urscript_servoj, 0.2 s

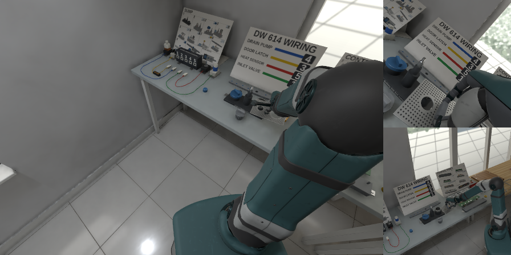R joints 36 4 133 -8 7, 470 -275 130, 25 -9 -96, 72 -64 25, 13, tips 15 27 125, 16 67 125, 6 44 67. Torso joints 492. Base. Camera 14 160 657, 61 -11 -78, -18 -98 0
servoj([0.6293, 0.0624, 2.3156, -0.1376, 0.1195])
rq_move(220)
set_thumb([0.015, 0.027, 0.125])
set_index([0.016, 0.067, 0.125])
set_middle([0.006, 0.044, 0.067])
set_torso([0.492])
set_base([0.000, 0.000, 0.0000])

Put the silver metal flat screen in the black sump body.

servoj([0.5853, 0.1284, 2.1258, 0.0093, 0.1306])
rq_move(255)
set_thumb([0.016, 0.041, 0.121])
set_index([0.017, 0.054, 0.122])
set_middle([0.006, 0.044, 0.064])
set_base([0.000, 0.000, 0.0003])
